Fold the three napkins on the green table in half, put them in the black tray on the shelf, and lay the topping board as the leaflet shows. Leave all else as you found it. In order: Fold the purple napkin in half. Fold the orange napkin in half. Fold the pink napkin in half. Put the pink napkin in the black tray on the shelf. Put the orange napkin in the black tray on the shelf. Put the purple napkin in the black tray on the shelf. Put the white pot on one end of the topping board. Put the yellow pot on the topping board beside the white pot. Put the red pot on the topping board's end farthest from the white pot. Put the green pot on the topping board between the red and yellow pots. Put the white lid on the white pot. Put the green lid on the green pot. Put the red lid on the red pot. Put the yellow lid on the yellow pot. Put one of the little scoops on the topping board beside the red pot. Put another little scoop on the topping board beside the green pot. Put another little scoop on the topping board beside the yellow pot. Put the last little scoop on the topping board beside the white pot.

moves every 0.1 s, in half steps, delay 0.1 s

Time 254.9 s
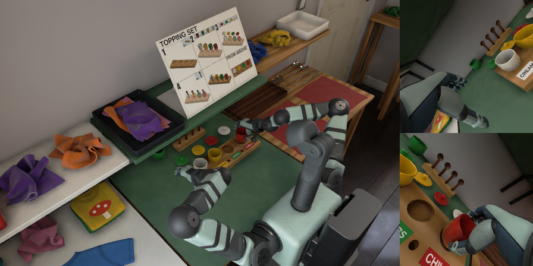C544 R547773535482596519434474571057t513505605i518575605m503575605r490570602e637713508 L486761456482597519566526429081t512508604i518414605m503413605r490413603e488702371

hold
hold
R501498496
hold
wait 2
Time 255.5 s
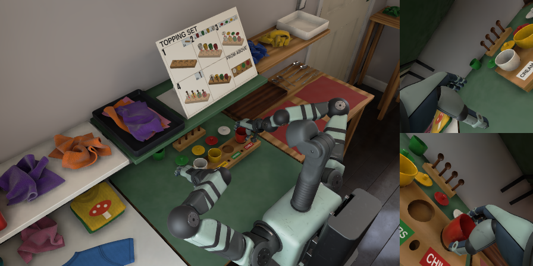C544 R547773535482596519434474571057t513505605i518575605m503575605r490570602e637713508 L486761456482597519566526429081t512508604i518414605m503413605r490413603e488702371

R500502500
R501506503
R501508503
R500506500
R501506498
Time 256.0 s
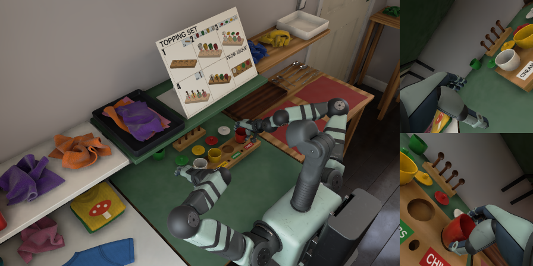C544 R546774536482596519434474571057t513505605i518575605m503575605r490570602e637714509 L486761456482597519566526429081t512508604i518414605m503413605r490413603e488702371

R501506498
R501504498
R501504498
hold
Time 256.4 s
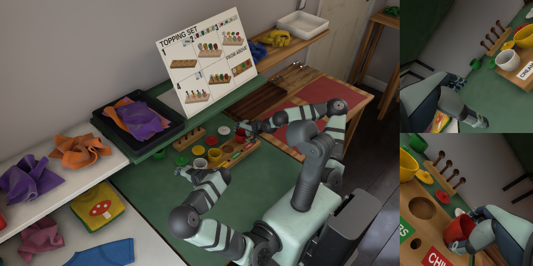C544 R546776536482596519434474571057t513505605i518575605m503575605r490570602e637714509 L486761456482597519566526429081t512508604i518414605m503413605r490413603e488702371

hold
hold
R499502497
R499508497
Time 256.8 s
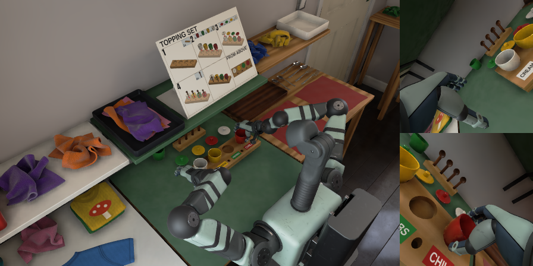C544 R546776536482596519434474571057t513505605i518575605m503575605r490570602e637715509 L486761456482597519566526429081t512508604i518414605m503413605r490413603e488702371

R502510497
R502508497
R501504498
hold
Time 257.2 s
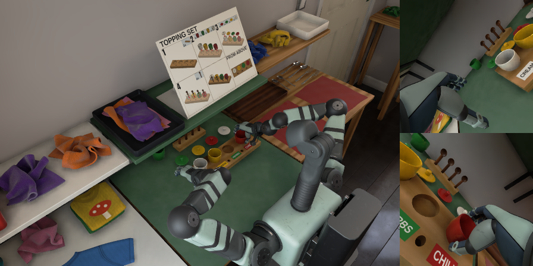C544 R546778536482596519434474571057t513505605i518575605m503575605r490570602e636715510 L486761456482597519566526429081t512508604i518414605m503413605r490413603e488702371

hold
R501500498t500516499i499491500m501496500
R501498498t500506500i500497500m500499500r500499500
Rt500499500i500501500m500501500r500501500
hold
R501498498i500501500m500501500r500501500
Rt500499500m500501500r500502500
Rt500497500i500503500m500503500r500504500
Rt500492500i500507500m500506500r500509500
